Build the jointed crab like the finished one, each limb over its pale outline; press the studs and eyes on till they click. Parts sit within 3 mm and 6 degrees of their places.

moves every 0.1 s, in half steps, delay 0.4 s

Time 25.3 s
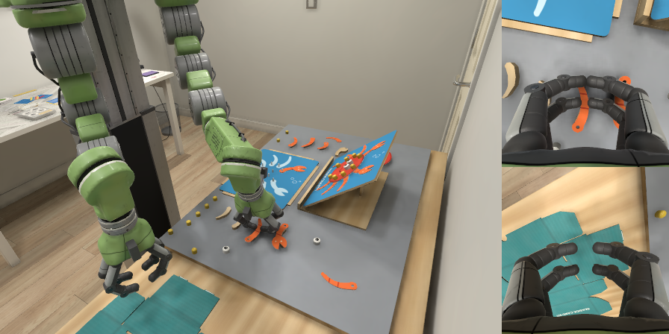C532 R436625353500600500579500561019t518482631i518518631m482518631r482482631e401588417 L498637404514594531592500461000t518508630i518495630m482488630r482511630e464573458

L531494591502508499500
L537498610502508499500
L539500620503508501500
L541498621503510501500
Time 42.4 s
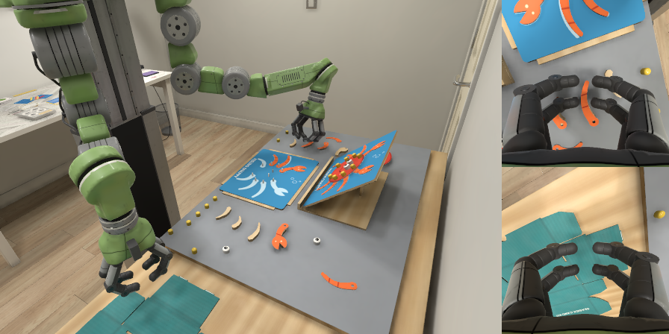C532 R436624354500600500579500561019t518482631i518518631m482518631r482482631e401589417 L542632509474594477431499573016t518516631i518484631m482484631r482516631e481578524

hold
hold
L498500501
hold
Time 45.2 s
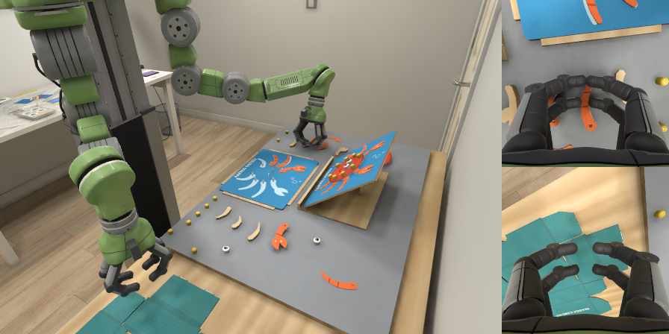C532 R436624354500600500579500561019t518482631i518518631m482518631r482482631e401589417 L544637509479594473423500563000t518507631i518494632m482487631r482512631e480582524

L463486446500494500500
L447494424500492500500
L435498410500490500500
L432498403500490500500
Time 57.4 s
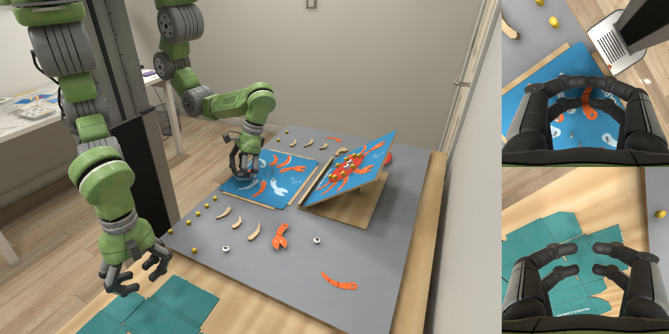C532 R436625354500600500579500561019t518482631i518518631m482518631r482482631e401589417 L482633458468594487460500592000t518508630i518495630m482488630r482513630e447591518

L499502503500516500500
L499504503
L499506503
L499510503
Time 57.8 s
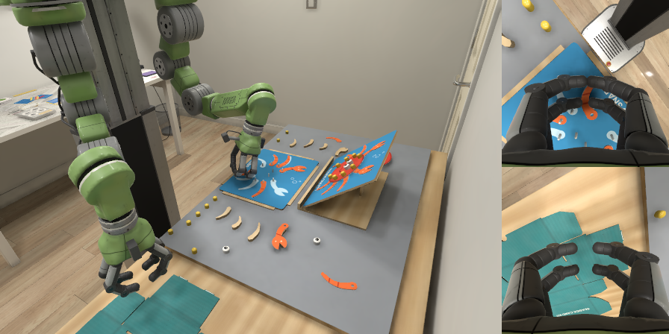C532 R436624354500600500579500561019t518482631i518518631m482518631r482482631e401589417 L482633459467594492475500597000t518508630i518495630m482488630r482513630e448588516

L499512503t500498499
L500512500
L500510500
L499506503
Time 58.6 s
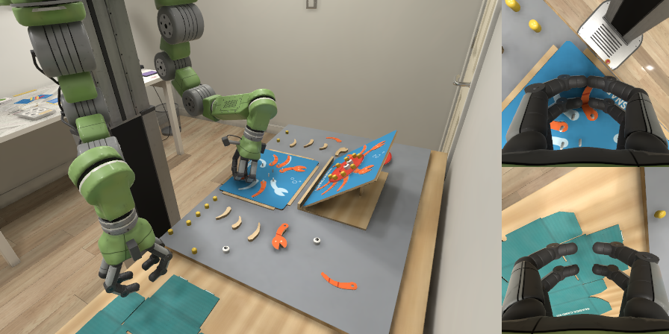C532 R436625353500600500579500561019t518482631i518518631m482518631r482482631e401589417 L482637459467594493480500598000t518508630i518495630m482488630r482513630e448590516

R509498507499504498500t500502499i500498499m500498499r500502499 Lt500500499i500501499m500502499r500497499
R521498515497508499500t500504498i500495498m500495498r500505498 L499496503t500504500i500495500m500499500r500500499
R543498526495516498500t500501499i500498499m500498499r500502499e507506512 L499490503t500509501i500489500m500496500r500504500
R564496534491526495500t500502499i500496498m500496498r500504498e512504519 L501480502t500509501i500488500m500494500r500505500
R589496548489534494500t500499501i500501501m500501501r500499501 L509468501500498500500i500491501
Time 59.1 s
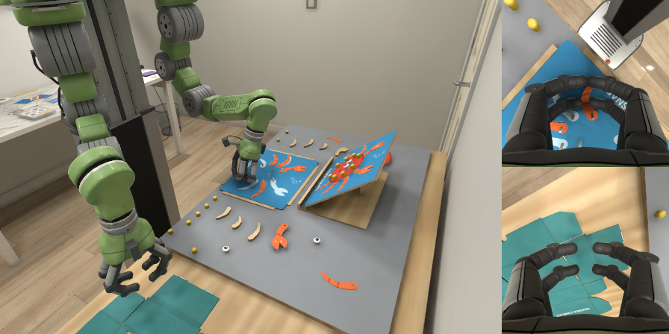C532 R436625354500600500580500560019t518483631i518518631m482518631r482482631e401589417 L482637459467594493479500598000t518508630i518495630m482488630r482513630e448590516

R606496558486542493500 L523456497501496497500
R616496562484546492500i500502502m500502502r500498502 L545452494500490496500e523452482
R618496562484546493500 L568454496502484495500
R616500562485544495500 L594464509503478492500
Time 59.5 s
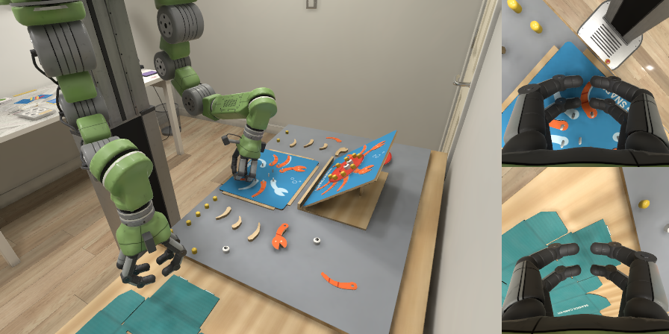C532 R447624359502600495588501548013t518485629i518514629m482514629r482486629e404591420 L482634459467594493479500598015t518516631i518485630m482484630r482516630e448587516

R616506562483544496500 L611474524503474490500
R619510564481546497500 L614486546502472488500
R614514561484546498500 L607496566504472488500
R596516556487538499500 L597500583506472489500
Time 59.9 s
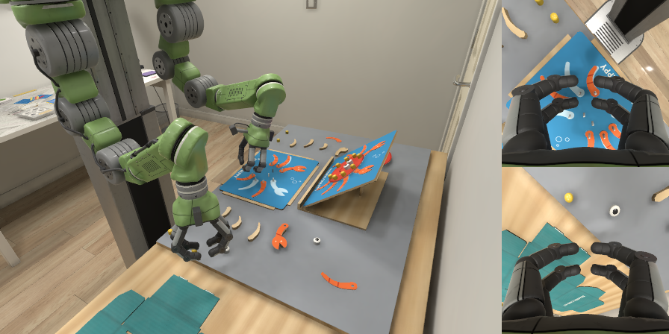C532 R475624373501598481599501513015t518484630i518515631m482515631r482485631e415594423 L497624458472595491468499595019t518518631i518482631m482482630r482517630e456579511

R574518543489530500500 L585500592506472489500
R548518528493520499500 L574500601506470489500
R528516515496512500500 L566500607509472490500e519498525
R510512504 L559498612509472490500e517496525
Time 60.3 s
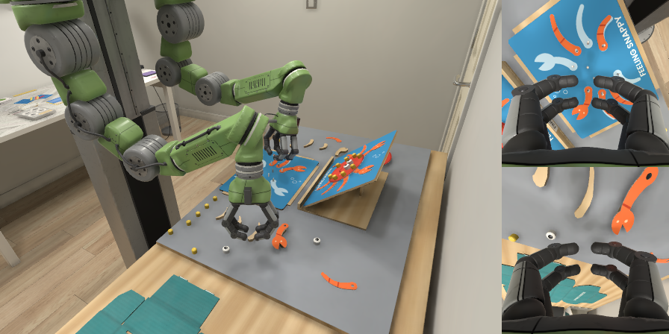C532 R497627384494596471599501484015t518484630i518515631m482515631r482485631e433592426 L518623468479597489452500588019t518518631i518482631m482482630r482517630e465578511

R500508500 L553500614509472490500e518500527
R495504498501500497500 L548502617510472492500
L545500620510472492500
L540500620510470492500
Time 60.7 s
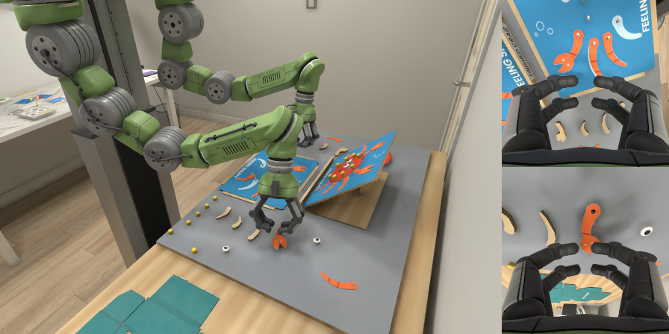C532 R507631390489594467596501471015t518484630i518515631m482515631r482485631e440589427 L536623494489599490432500574019t518518631i518482631m482482630r482517630e469577517

L535500617510472492500
L528500601510476494500
L520500580508482494500
L513498553507488497500
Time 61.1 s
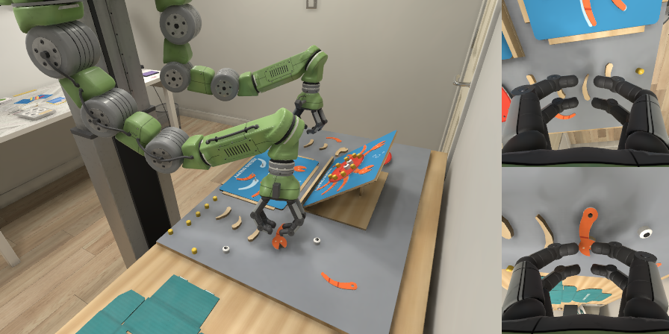C532 R507632390490594467596500470015t518484630i518515631m482515631r482484631e440591427 L546623516495600494420500560019t518518631i518482631m482482630r482517630e474578523

L507498532504492498500
L502498514
hold
hold
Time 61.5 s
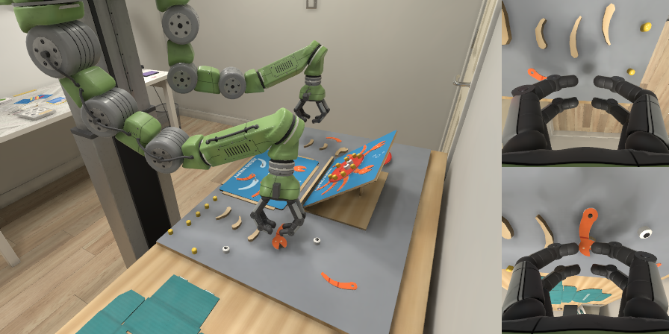C532 R507632390490594467596500471015t518484630i518515631m482515631r482484631e440591427 L552624536500600499411500546019t518518631i518482631m482482630r482517630e478579528

R498498501
hold
hold
hold
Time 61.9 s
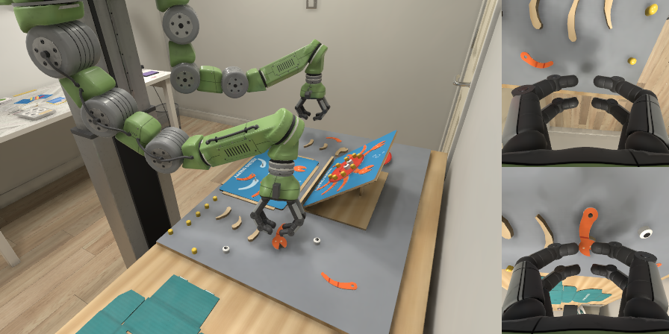C532 R507632390490594467596500471015t518484630i518515631m482515631r482484631e440591427 L553623539500600500410500544019t518518631i518482631m482482630r482517630e478579529

hold
R497498497 L495498498
R494498496
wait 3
R498510501e502512499 L497498499
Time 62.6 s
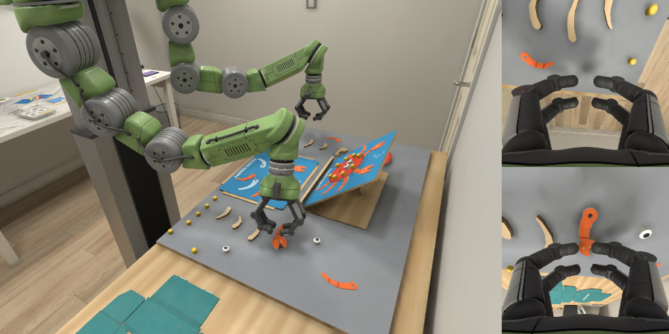C532 R507632389490594467596500471015t518484630i518515631m482515631r482484631e439591427 L552624539500600500410500544019t518518631i518482631m482482630r482517630e478579529

R497520499
R496522500
R497514499
R496514500
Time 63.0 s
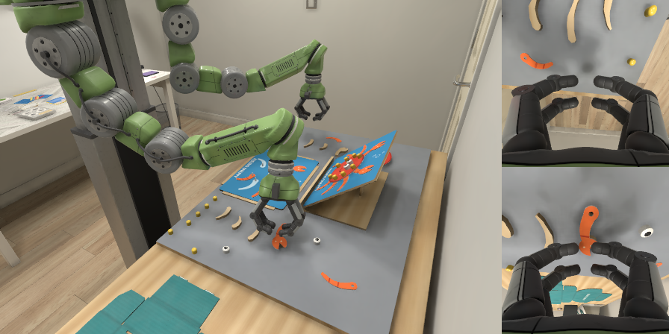C532 R506632389490594467596500470015t518484630i518515631m482515631r482484631e439591427 L552623539500600500410500544019t518518631i518482631m482482630r482517630e478579529

R497508499
hold
R497500499
hold
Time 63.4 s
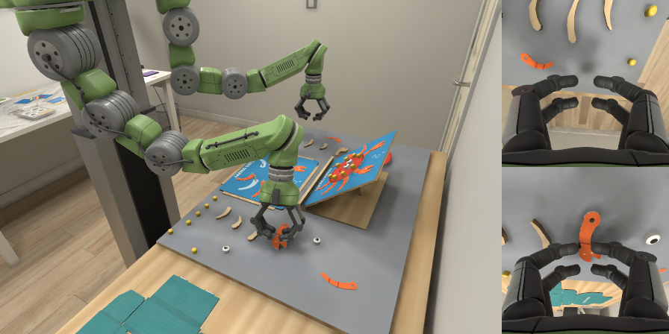C532 R506636389490594467596500470015t518484630i518515631m482515631r482484631e439593427 L552623539500600500410500544019t518518631i518482631m482482630r482517630e478579529

hold
Rt500503500i500497500m500497500r500503500
Rt500506500i500495500m500495500r500505500
Ri500499500m500495500r500505500
Rt500504500m500495500r500505500
Rt500498500m500495500r500505500
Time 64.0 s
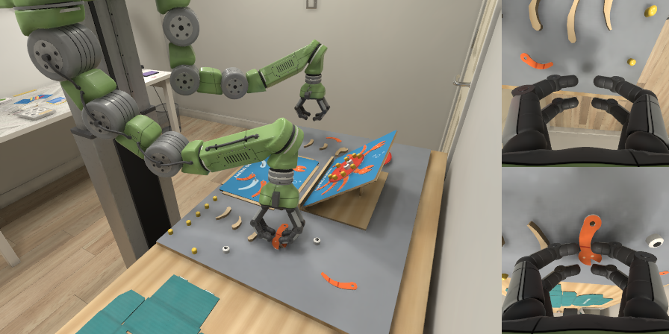C532 R506637389490594467596500471015t518485630i518515631m482515631r482485631e439594427 L552623539500600500410500544019t518518631i518482631m482482630r482517630e478579529

Ri500500499m500495500r500505500
Rm500495500r500505500
Rt500502499i500496498m500498498r500502498
Rt500505498i500493497m500496496r500504496
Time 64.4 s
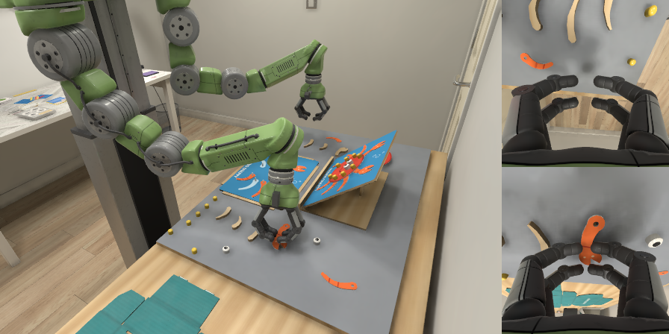C532 R506637389490594467596500470010t518489631i518515631m482509631r482491631e439594427 L552623539500600500410500544019t518518631i518482631m482482630r482517630e478579529

Rt500504498
Rt500503499
R496492500
R496486502
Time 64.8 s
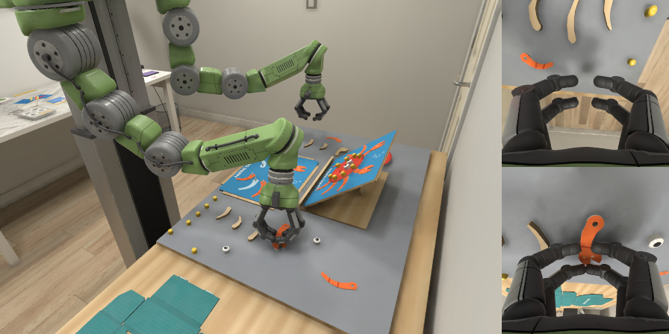C532 R506637389490594467596500470010t518489630i518515630m482507630r482493630e439594427 L552623539500600500410500544019t518518631i518482631m482482630r482517630e478579529

R499478509498496501500t500504498i500494497m500496498r500504498
R499474520500492500500t500503498i500495498m500497499r500503499
R500478537500486500500t500503499i500496499m500498500r500502500
R502486558500480500500
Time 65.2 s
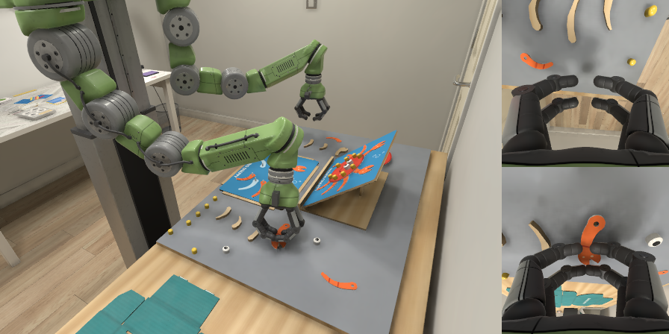C532 R506636389490594467596500470008t518489630i518514630m482506629r482494629e439593427 L552623539500600500410500544019t518518631i518482631m482482630r482517630e478579529

R503494581500472500500
R505498597500466500500
R506498604500464500500
R506500604501462502500m500497498r500503498
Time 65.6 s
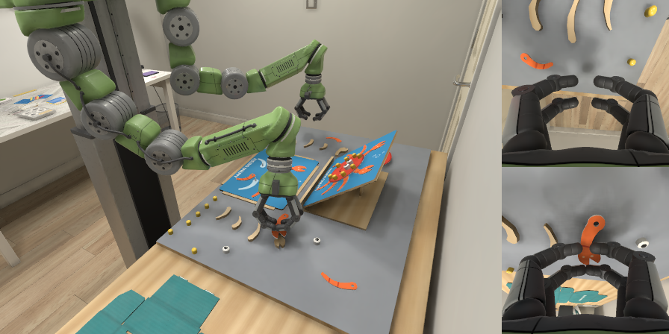C532 R507632399494594466599500483008t518490631i518514631m482507630r482493630e438594431 L552623539500600500410500544019t518518631i518482631m482482630r482517630e478579529

R506500604501462502500t500503498i500495498
R507500601502464499500t500502498i500496498
R503500587502468499500
R502500568500476500500
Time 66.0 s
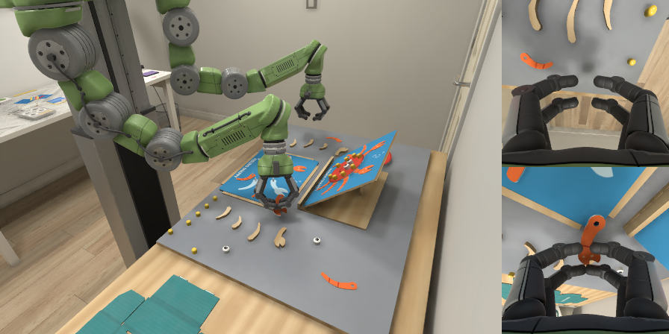C532 R509632422503594465599501511008t518490631i518514631m482506630r482494630e434596440 L552623539500600500410500544019t518518631i518482631m482482630r482517630e478579529

R501502545500484500500
R500502526502490499500
R498502512
R499502503
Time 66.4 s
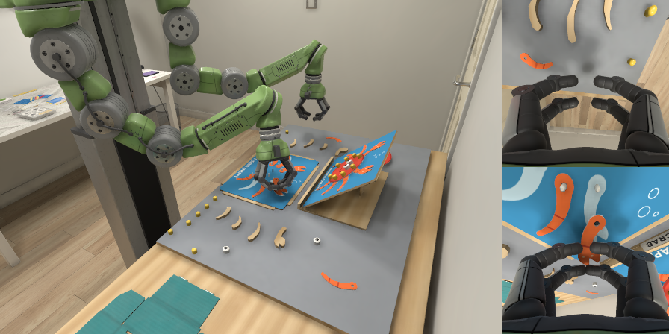C532 R511632438510594466595501530008t518489630i518514631m482506630r482494630e432597446 L552623539500600500410500544019t518518631i518482631m482482630r482517630e478579528

hold
R497500499
hold
hold
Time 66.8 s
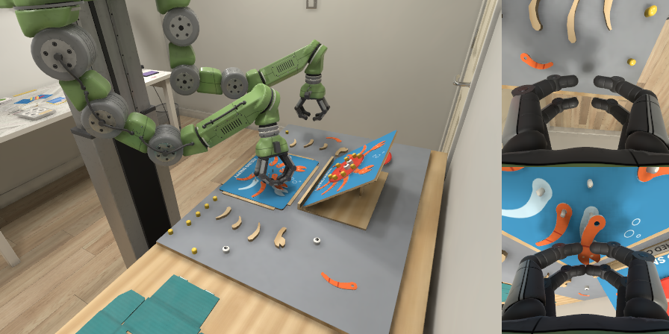C532 R511633442512594467594500534008t518489630i518514631m482506630r482494630e431597448 L552623539500600500410500544019t518518631i518482631m482482630r482517630e478579528

hold
R496502500500486500500
R495506498500476500500
R497506497502482499500
R497504499
R497506499
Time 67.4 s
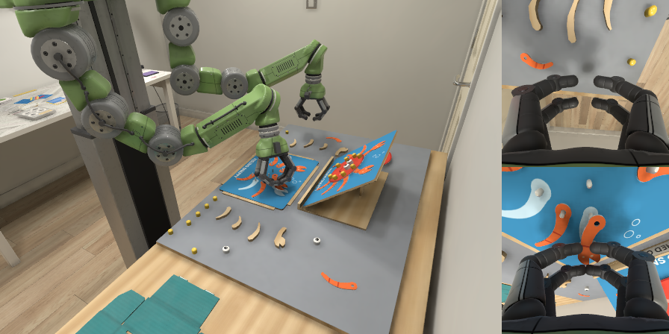C532 R511633442513594468593500538008t518489630i518514631m482506630r482494630e431598447 L552623539500600500410500544019t518518631i518482631m482482630r482517630e478579528

R497510499
R498512501
R498510501
R497508499
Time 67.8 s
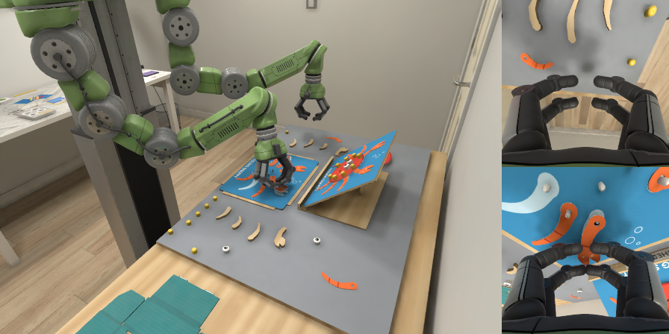C532 R511635441515594470589500545008t518489630i518514631m482506630r482494630e429599447 L552623539500600500410500544019t518518631i518482631m482482630r482517630e478579528

R497506499
hold
hold
Rt500501499i500498499m500499499r500501499
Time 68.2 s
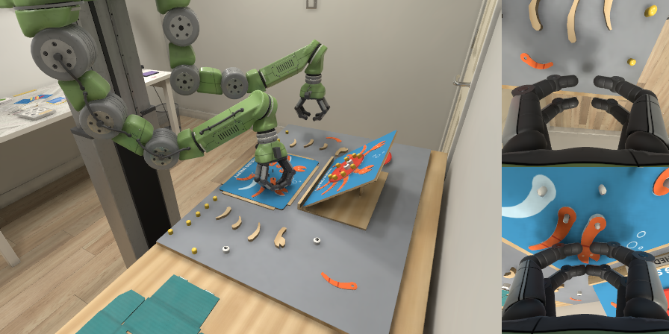C532 R511637441515594470589500545008t518489630i518514631m482506630r482494630e428600447 L552623539500600500410500544019t518518631i518482631m482482630r482517630e478579528

Rt500500501i500499500m500499500r500501500
Rt500499500i500501500m500501500r500499500
Rt500498500i500502500m500502500r500498500
Rt500497500i500503500m500503500r500497500
Rt500496501i500504501m500503500r500497500
Rt500493501i500508501m500509500r500491500
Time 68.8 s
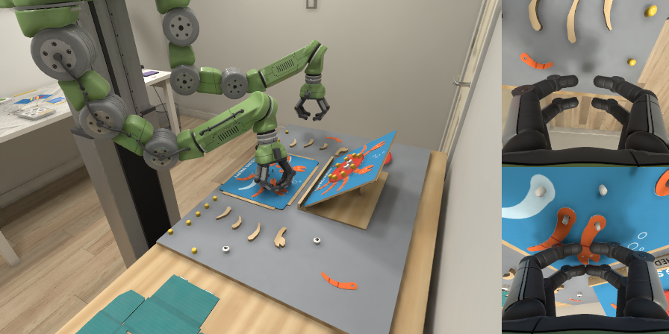C532 R511637441515594470589500545009t518489630i518513630m482507630r482493630e428600446 L552623539500600500410500544019t518518631i518482631m482482630r482517630e478579528

Rt500492501i500509501
Rt500493501i500508501
Rt500495501i500506501m500503501
R497496499r500499501
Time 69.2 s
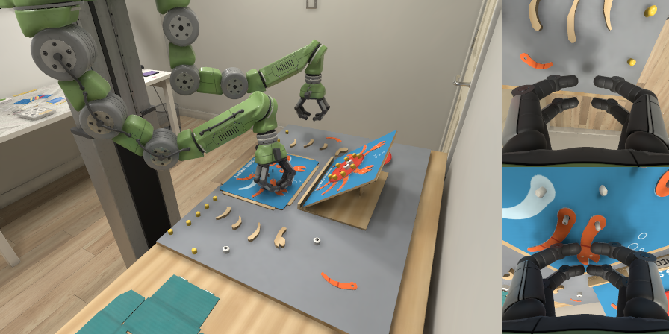C532 R511638442515594470589500545013t518486630i518516630m482510630r482490630e428600446 L552623539500600500410500544019t518518631i518482631m482482630r482517630e478579528

R497490499
R497482493t500502500i500500501
R495474483t500504500i500495500
R494474464
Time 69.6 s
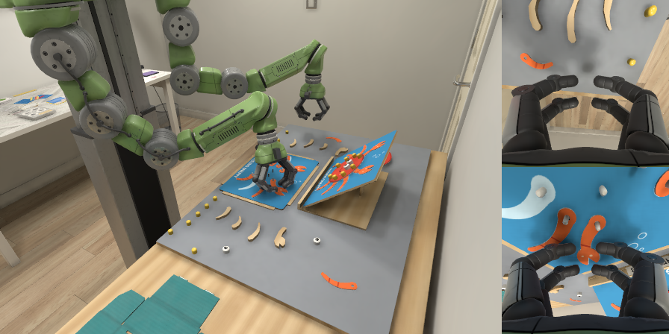C532 R511637442515594470589500545027t518479630i518523630m482517630r482483630e428600446 L552623539500600500410500544019t518518631i518482631m482482630r482517630e478579528

R493480440500498500500i500494499
R493490414498496501500t500501499i500498499m500498499r500502499
R496496389498496501500t500501500i500498500m500500499r500500499
R505498375500496500500
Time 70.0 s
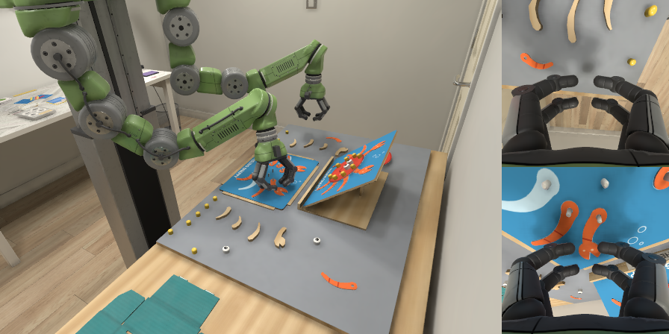C532 R510633438515594470589500545024t518481631i518521631m482517631r482483631e428599445 L552623539500600500410500544019t518518631i518482631m482482630r482517630e478579528

R516498370499496498500m500501500r500499500
R528498374499496498500i500499500
R539498378500496500500
R546498380497496499500
